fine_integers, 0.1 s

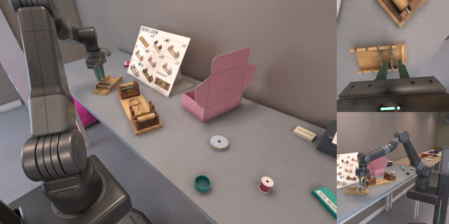R 422 491 78, 0 -1 -100, -86 -51 0, 28. Base. Camera 54 -440 514, 55 59 -59, 72 -70 -3
42223,49071,7833,27235,-15518,81,2793,0,0,0

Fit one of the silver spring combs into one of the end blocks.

42441,49615,6503,27256,-15660,21,2793,5,4,0
